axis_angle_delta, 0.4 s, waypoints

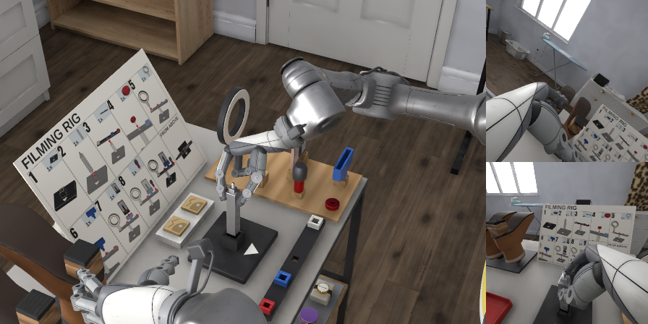R 604 -21 146, 9 55 -83, 99 -14 2, 15, tips 16 35 134, 25 66 135, 6 66 135, -11 46 60. L 618 348 330, 45 -78 -43, -83 -54 12, 104, tips 9 10 133, 25 -112 135, 6 -113 135, -11 -113 131. Base. Camera 249 893 1072, 26 -71 -65, -94 -34 0

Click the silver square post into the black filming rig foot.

right position: 0.0 0.0 -1.1; gripper: 0.0; thumb: 0.0 1.9 -0.6; index: -0.2 -0.9 -0.3; middle: 0.0 -1.0 -0.4; ring: 0.0 0.0 0.0
left position: 0.0 0.0 0.0; rotation: 0.40 -0.39 -0.83 0.1; thumb: 0.0 0.0 0.0; middle: 0.0 0.0 0.0
base: 0.0 0.0 0.0
